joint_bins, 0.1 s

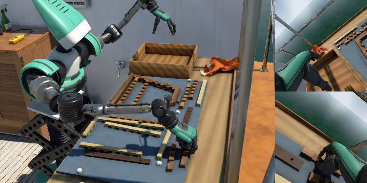R joints 105 38 -93 57 86 -52 21, 745 -257 878, -1 11 -99, 100 5 0, 0, tips 14 32 124, 20 61 125, 6 34 76, -12 62 122, -19 33 63. L joints 56 82 1 99 83 -98 9, 462 473 1101, 0 0 -100, -100 0 0, 96, tips 15 12 123, 21 -106 124, 4 -106 125, -12 -107 122, -28 -104 102. Torso joints 165. Base. Camera 918 -1235 1677, -31 82 -48, 95 32 -6

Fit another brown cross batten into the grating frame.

130 128 130 128 128 124 128 2 128 128 128 128 128 128 128 128 128 128 128 128 128 128 128 127 128 129 128 128 128 128 255 128 128 128 128 128 128 128 128 128 128 128 128 128 128 128 128 128 128 128
